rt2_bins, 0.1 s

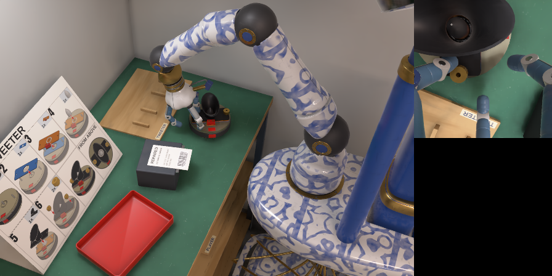R 463 -70 878, -26 -14 -95, 0 99 -15, 67, tips 0 -42 147, 36 21 147, -35 20 147. Base. Camera 27 888 1946, 25 -63 -74, -92 -39 1

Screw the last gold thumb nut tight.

0 127 133 128 128 128 128 136 128 128 128 128 128 128 128 128 128 128 128 128
